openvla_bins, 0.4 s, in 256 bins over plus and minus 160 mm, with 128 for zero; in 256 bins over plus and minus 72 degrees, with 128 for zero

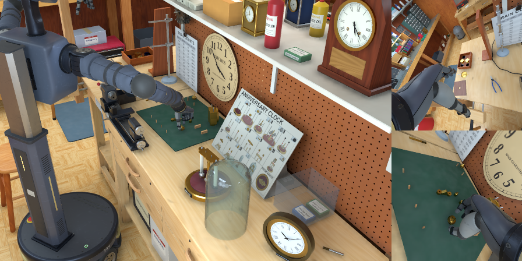R -67 -29 2030, 0 84 54, 36 -50 79, 23, tips 15 20 124, 15 74 126, 6 43 74, -10 40 66, -21 39 59. L -584 -637 2200, 0 84 54, -48 47 -74, 96, tips 15 12 123, 21 -106 124, 4 -106 125, -13 -107 122, -28 -104 102. Base. Camera 1111, 0 -84 -54

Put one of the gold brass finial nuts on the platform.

128 138 135 128 128 128 61 128 128 128 128 128 128 128 128 128 128 128 128 128 128 128 128 128 128 128 128 128 255 128 128 128 128 128 128 128 128 128 128 128 128 128 128 128 128 128 128
